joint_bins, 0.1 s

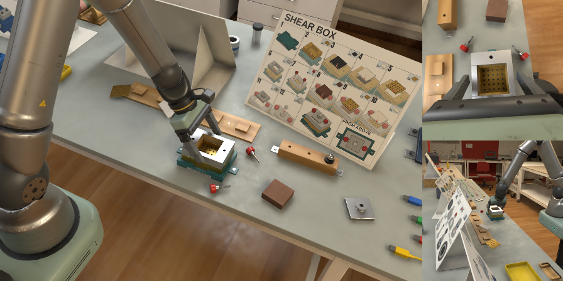R joints 7 27 -7 128 -61 32 -49, 424 -208 66, 1 -53 -85, -100 -2 0, 98. Torso joints 530. Base. Camera -204 -481 802, 63 27 -73, 43 -90 5

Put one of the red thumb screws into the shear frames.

129 125 130 127 132 131 123 226 128 128 128 128
